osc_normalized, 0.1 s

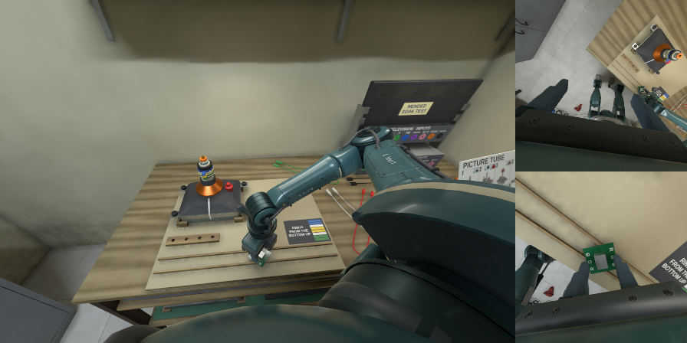R 314 -204 52, 1 0 -100, 37 -93 0, 43. L 500 182 564, 0 0 -100, 0 -100 0, 110. Base. Head -34 39. Camera 100 -49 581, 64 -44 -62, -57 -82 0

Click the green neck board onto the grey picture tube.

[0.000, 0.002, -0.022, -0.005, 0.000, 0.004, 0.21, 0.000, 0.000, 0.000, 0.000, 0.000, 0.000, -1.00, 0.000, 0.000, 0.000, 0.000, 0.000]
